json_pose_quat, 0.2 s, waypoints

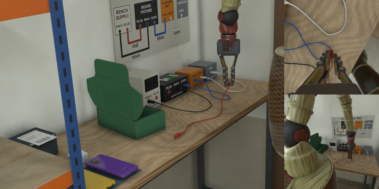R 539 -15 74, -1 0 -100, -69 -73 0, 10. Camera -880 1121 617, 85 -43 -31, -47 -88 -7
{"arm": {"position": [0.539, -0.015, 0.074], "rotation": [0.001, 0.929, -0.369, -0.003], "gripper": 0.010}}

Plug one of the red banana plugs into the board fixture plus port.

{"arm": {"position": [0.561, 0.040, 0.077], "rotation": [-0.002, 0.974, -0.227, -0.002], "gripper": 0.000}}
